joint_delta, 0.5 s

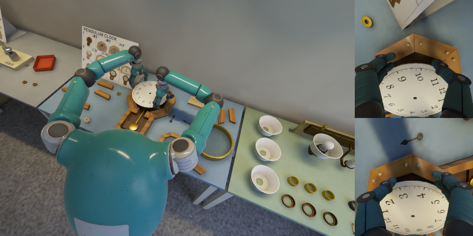R joints 99 50 -61 102 88 -99 -75, 487 -91 95, -1 -1 -100, -85 53 1, 77, tips 0 -46 145, 12 45 147, -12 52 146. L joints 109 37 -69 59 -93 94 0, 632 92 96, 1 1 -100, 70 -71 0, 77, tips 0 47 146, 12 -45 147, -12 -49 146. Torso joints 406. Base. Camera -174 -200 907, 57 1 -82, 11 -99 7

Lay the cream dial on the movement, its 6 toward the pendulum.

R491499497478485515446485t500502500i500500500m500496500 L491499498503497490527485t500497500i500500500m500504500 B500500500
